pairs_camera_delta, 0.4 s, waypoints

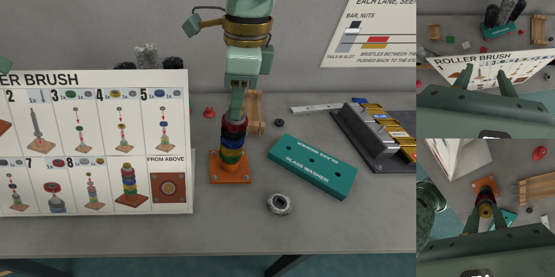R 54 -60 366, 0 70 71, 15 -70 69, 28. L -316 -109 263, 16 22 96, 96 20 -20, 55. Base. Head 0 46. Camera 416, 0 -70 -72

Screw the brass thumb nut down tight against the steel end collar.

R: position x=+0 y=+0 z=+0 rotation rx=+0.3 ry=+7.8 rz=+8.0 grip=-8 | L: position x=+0 y=+0 z=+0 | base forward=+0 left=+0 turn_left=+0.0 | head pan=-0.1 tilt=+0.0
